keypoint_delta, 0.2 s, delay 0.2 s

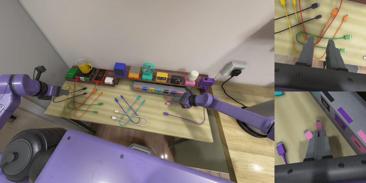R 253 639 342, -59 70 41, 56 0 83, 2. L -407 482 305, 7 90 43, 99 0 -16, 28. Base. Head 16 57. Camera 679, 0 84 54, 100 0 0

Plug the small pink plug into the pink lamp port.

R494502474485499465472499461 L500500500 B500500500
